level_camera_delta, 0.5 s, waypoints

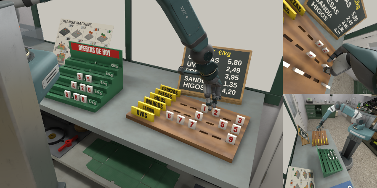R 284 456 721, 8 94 -32, 67 19 71, 11, tips 15 28 125, 15 65 125, 7 43 74. Base. Camera 567, 1 49 87, 100 -2 0

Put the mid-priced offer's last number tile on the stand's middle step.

R593527456491495502499t500500500i500500500m500500500 B500500500
